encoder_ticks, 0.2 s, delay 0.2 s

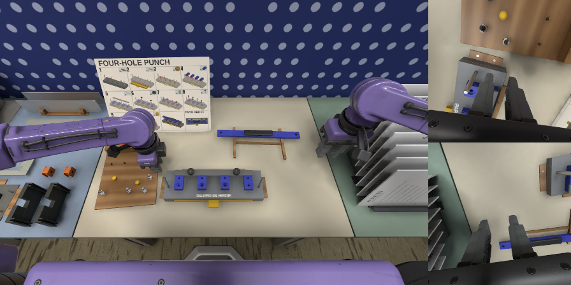R joints 142 75 34 124 -54 -95 70, 410 -324 217, 0 0 -100, 0 100 0, 29. L joints 91 55 71 120 -73 -88 7, 416 186 119, 0 0 -100, 100 9 0, 21. Torso joints 815. Base. Head 0 57. Camera 120 0 717, 54 0 -84, 0 -100 0
3660,2902,2432,3455,1428,970,2847,29,3081,2675,2858,3413,1218,1047,2126,21,815,0,0,2048,2047,2699

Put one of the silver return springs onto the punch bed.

3660,2902,2432,3455,1428,971,2847,30,3066,2711,2797,3389,1145,1127,2674,21,815,0,0,2048,2047,2699
